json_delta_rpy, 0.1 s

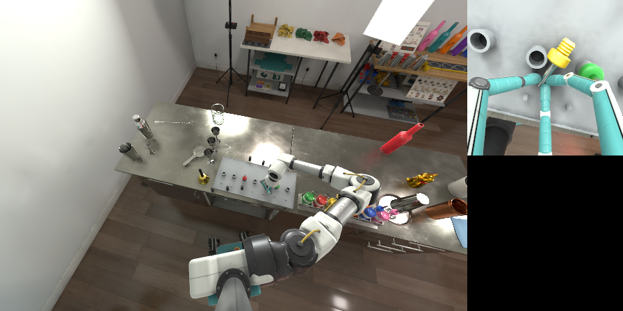R 382 -305 26, 0 -1 -100, -62 -79 1, 7, tips 0 -14 199, 6 5 200, -7 4 200. Base. Camera 39 -23 1147, 49 -8 -87, -17 -98 0

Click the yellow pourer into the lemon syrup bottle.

{"arm": {"grip": 0.00, "middle": {"middle_x": 1.4, "middle_y": -1.2, "middle_z": -0.1}}}
